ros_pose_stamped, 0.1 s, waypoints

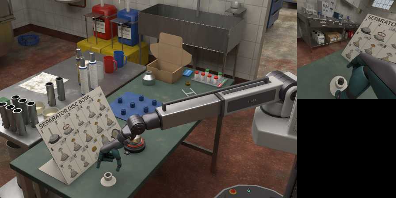R 683 612 77, -8 34 -94, 98 21 0, 46, tips 15 3 122, 15 91 122, 6 36 87, -9 32 78, -18 32 70. Base. Camera 95 1568 1077, 33 -80 -51, -92 -39 1
pose: {position: {x: 0.6827, y: 0.6119, z: 0.0773}, orientation: {x: -0.620, y: -0.764, z: -0.108, w: 0.137}}
gripper: {position: 0.0456}
thumb: {thumb_x: 0.0148, thumb_y: 0.0030, thumb_z: 0.1222}
index: {index_x: 0.0151, index_y: 0.0912, index_z: 0.1218}
middle: {middle_x: 0.0059, middle_y: 0.0359, middle_z: 0.0869}
ring: {ring_x: -0.0085, ring_y: 0.0315, ring_z: 0.0781}
little: {little_x: -0.0182, little_y: 0.0323, little_z: 0.0701}
base: {forward: 0.0000, left: 0.0000, turn_left: 0.000}

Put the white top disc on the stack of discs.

pose: {position: {x: 0.6824, y: 0.6152, z: 0.0762}, orientation: {x: -0.622, y: -0.762, z: -0.112, w: 0.138}}
gripper: {position: 0.0451}
thumb: {thumb_x: 0.0149, thumb_y: 0.0030, thumb_z: 0.1223}
index: {index_x: 0.0150, index_y: 0.0895, index_z: 0.1226}
middle: {middle_x: 0.0058, middle_y: 0.0360, middle_z: 0.0866}
ring: {ring_x: -0.0084, ring_y: 0.0311, ring_z: 0.0769}
little: {little_x: -0.0179, little_y: 0.0326, little_z: 0.0706}
base: {forward: 0.0000, left: -0.0003, turn_left: 0.000}
